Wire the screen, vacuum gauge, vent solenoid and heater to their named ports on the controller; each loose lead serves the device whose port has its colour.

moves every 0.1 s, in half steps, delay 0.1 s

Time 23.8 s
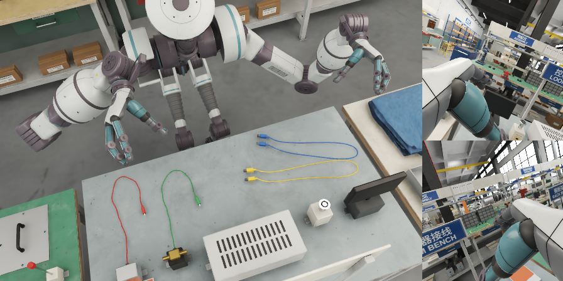C556 R443681367559550436448463423119t521486652i530630654m506630655e331730416 L613722446454545424428531562119t521513652i530370654m506370654e599815537

hold
Li499500500m500502500
Li497500500m500524498
Li494500500m500554482
Li493500499m502567454
Lm503549448
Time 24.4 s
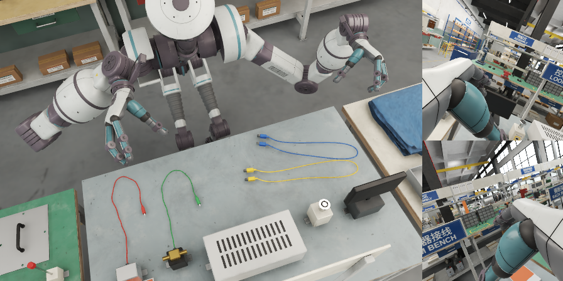C556 R443681367559550436448463423119t521486652i530630654m506630655e331730416 L613722446454545424428531562096t521514652i524372653m506424636e599815537

Lm502522462
hold
Lm500502492
Li499501500m500500494
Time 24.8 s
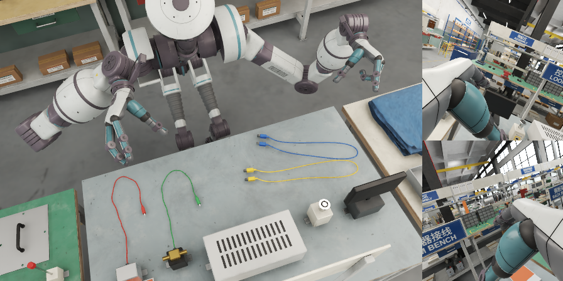C556 R443681367559550436448463423119t521486652i530630654m506630655e331730416 L613722446454545424428531562083t521514652i522375654m508446597e599815537

L498492495498502493500t500497501i499504500
L494480485495506484500t500493501i500507500
L491462471493510470500t500490501i500507499
L486444459490514454500t500489501i500507499
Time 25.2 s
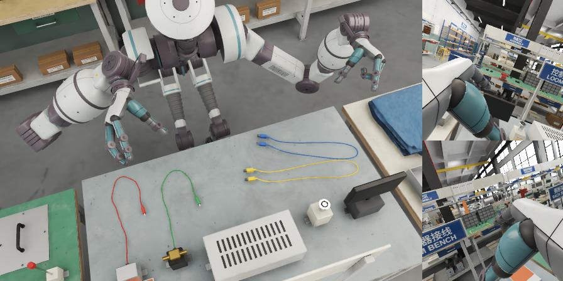C556 R444681367559550436448463423119t521486652i530630654m506630655e331730416 L612718443456549424435541564072t522507653i522384655m508445593e602811536

L483434456487514445500t500490500i500507499
L483434456485514444500t500489500i500508500
L481434458485512444500t500489500i500510500e534444476
L481436458486512442500t500489500i500511500e532442475
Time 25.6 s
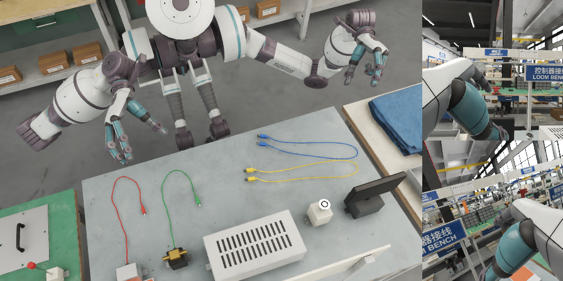C556 R444681367559550436448463423119t521486652i530630654m506630655e331730416 L609702433473558423469570564051t522492653i522396655m508445593e610798532

L480436459486510442500t500489500i500511500e529440478
L482436460485510444500t500490500i500511500e526438479
L479440461486510442500t500490500i501511500e524440479
L479442461486508442500t500491500i501511500
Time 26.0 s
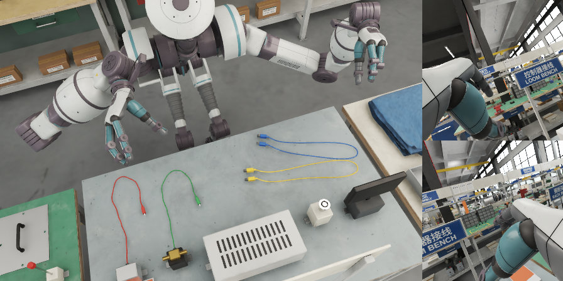C556 R443681367559550436448463423119t521486652i530630654m506630655e331730416 L605689424493559419506581558032t522480653i522409655m508446593e617784528

L479442463486508442500t500490500i501511500
L479444463486508442500t500490500i500505500
L477448463488508443500t500490500i500505500
L477450463488508443500t500497499i500505499
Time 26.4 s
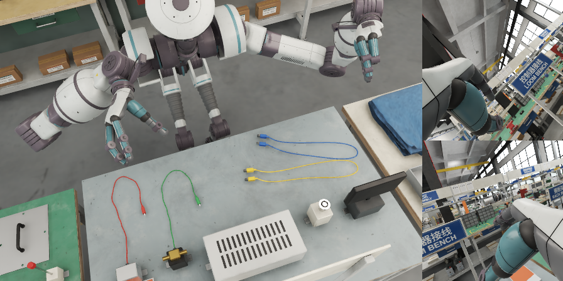C556 R443681367559550436448463423119t521486652i530630654m506630655e331730416 L602678417510552415539576551018t522470654i523417655m508446593e621771523

L474452464488508441500t501486496i503518495m500500497e505454455
L474456464488506441500t500499500i500501500m501500500
L474460464490506442500t500499500i500499500m500500501
L474464464490508442500t501491498i501507498m500500499
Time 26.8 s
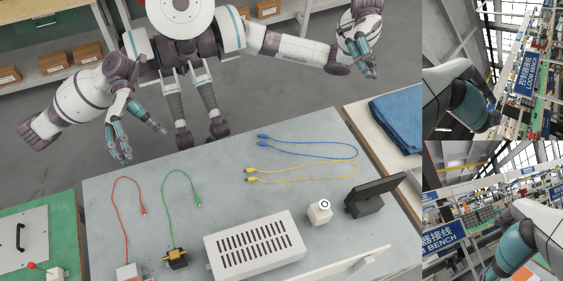C556 R443681367559550436448463423119t521486652i530630654m506630655e331730416 L598668409526538411571555544009t522464652i524423654m509446592e621760514

L472472463492510442500t499502501i499496501m500500501
L473478461492510442500t500498500i500499501m500501500
L471486461495510441500t499506502i499491503m500500502
L467494459497512442500i499496501
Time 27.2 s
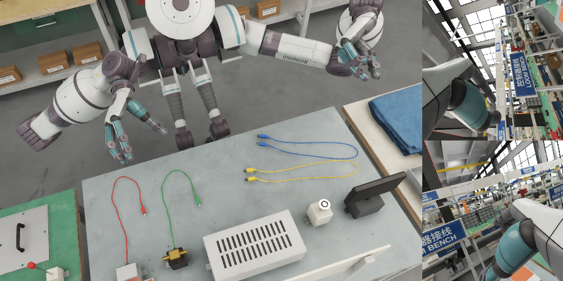C556 R444681367559550436448463423119t521486652i530630654m506630655e331730416 L592663400532520408591521536008t522462653i524423654m509446593e620753505

L465502459498514442500
L464512456500516443500
L462526455504518444500i500499500
L458538456508522446500
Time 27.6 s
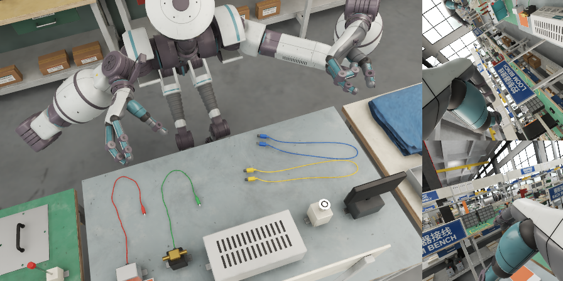C556 R443681367559550436448463423119t521486652i530630654m506630655e331730416 L583666389525507404594476523012t521465653i523420655m508445593e618748497

L455554459512526447500
L452568460513528449500
L450582466516530453500
L448594472521532456500
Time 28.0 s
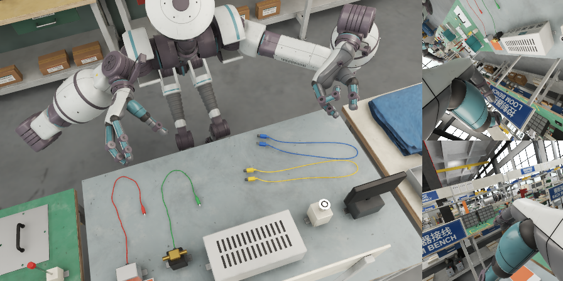C556 R443681367559550436448463423119t521486652i530630654m506630655e331730416 L573679382510509401584445503012t521465653i523419655m508445593e615747490

L450602479524534462500
L451606488526536469500
L453608497528534474500
L454608504529534476500
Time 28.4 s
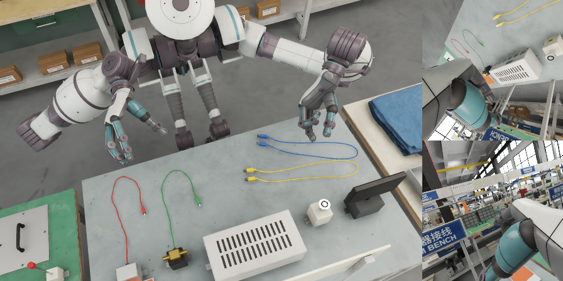C556 R443681367559550436448463423119t521486652i530630654m506630655e331730416 L562702379489527404564428473012t521465653i523419655m508445593e612750486

L458608513530534479500e490514486
L459608520533534484500e491516489
L460606531534532486500e497510497
L462606536535532489500e504498506
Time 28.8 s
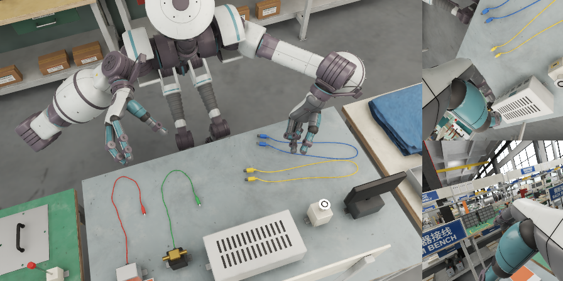C556 R443681367559550436448463423119t521486652i530630654m506630655e331730416 L551727384471550418544431443012t521465653i523419655m508445593e611753484

L466600545535532491500e511484517
L467598552536532493500e513476519
L471594560540532495500e511476517
L473592567541532497500e507480511
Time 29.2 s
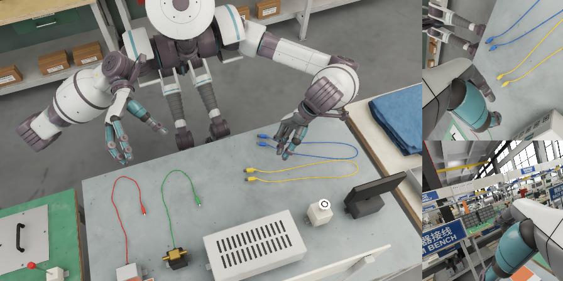C556 R443681367559549436448463423119t521486652i530630654m506630655e331730416 L543752398457572446521450416012t521465653i523419655m508445593e613750488

L476586572542532500500e502494505
L477582579544532500500e501494503
L481582580546530501500e500502500
L485582581546528501500e497520497
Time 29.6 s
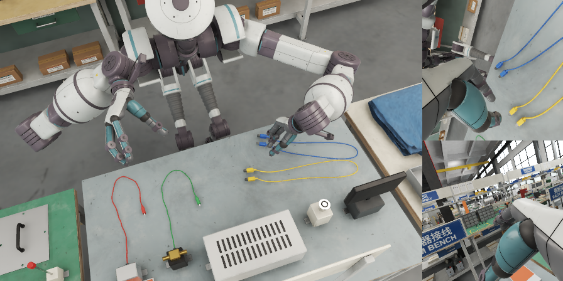C556 R443681367559549436448463423119t521486652i530630654m506630655e331730416 L538770416448584482501479402012t521465653i523419655m508445593e614749489

L489562562535520501500
L495528528
hold
L500500500
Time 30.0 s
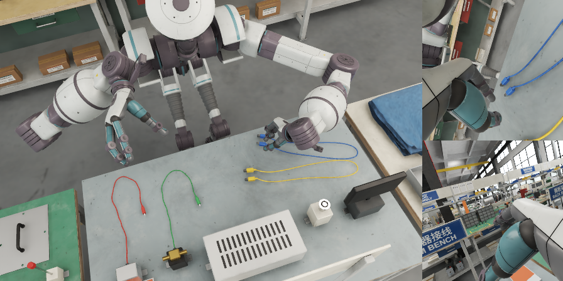C556 R444681367559550436448463423119t521486652i530630654m506630655e331730416 L537776423447584495495490401012t521465653i523419655m508445593e614752489

hold
L499522521513506500500e501496503
L496556554531516502500e506476506
L495564564537518504500e505468504
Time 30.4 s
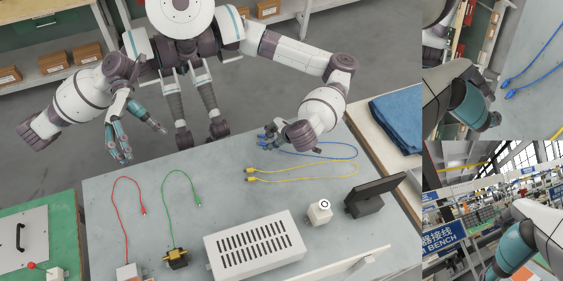C556 R443681367559550436448463423119t521486652i530630654m506630655e331730416 L536784431446584511487505401012t521465653i523419655m508445593e614750490

L498544550528514503500e504468501
L499520527516508503500e501476498
Le502488501
L499500502
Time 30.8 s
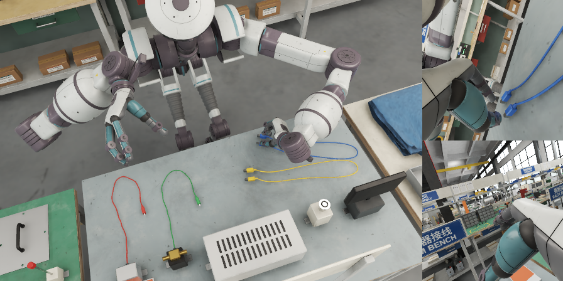C556 R443681367559549436448463423119t521486652i530630654m506630655e331730416 L536788436445581522482514403012t521465653i523419655m508445593e615745490

hold
hold
L501502498
L501506496
L502510494
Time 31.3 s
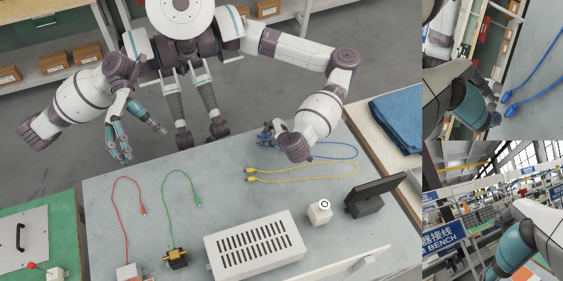C556 R443681367559549436448463423119t521486652i530630654m506630655e331730416 L536788436445581522482514403012t521465653i523419655m508445593e615746490

L502510494
L502510494
L502510494499498497500
L502510494
